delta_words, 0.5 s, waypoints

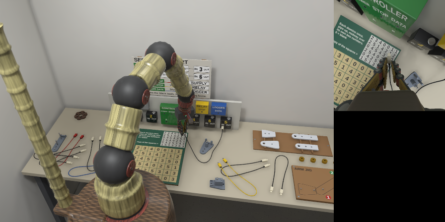R 25 1177 1274, -7 99 16, 93 0 37, 12. Base. Camera 1264, -3 63 77, 100 5 0

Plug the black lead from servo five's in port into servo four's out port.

R right 47 down 4 away 20 cw 23 close 12 B500500500
